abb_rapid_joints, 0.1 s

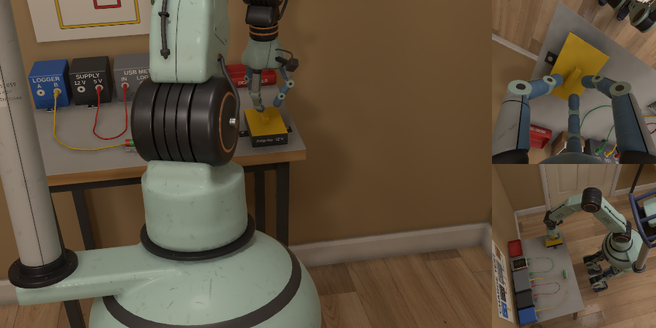R joints 23 21 112 7 38 -118, 392 -173 78, 0 1 -100, 0 100 1, 30, tips 0 -27 146, 18 10 146, -18 10 146. Torso joints 191. Base. Camera -715 4 633, 84 -10 -54, -14 -99 -3
MoveAbsJ [22.9,20.8,111.6,7.0,38.4,-118.1], vmax, fine, tool0;
g_MoveTo 30.3;
Set_thumb [0.0,-27.3,146.2];
Set_index [18.3,10.4,146.0];
Set_middle [-18.3,10.4,146.0];
Set_torso [191.2];
Set_base [0.0,0.0,0.0];

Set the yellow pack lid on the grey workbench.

MoveAbsJ [22.3,22.6,112.0,7.2,36.1,-117.9], vmax, fine, tool0;
g_MoveTo 24.3;
Set_thumb [0.0,-23.3,147.2];
Set_index [15.3,8.4,147.0];
Set_middle [-15.3,8.4,147.0];
Set_base [-0.1,0.1,0.0];
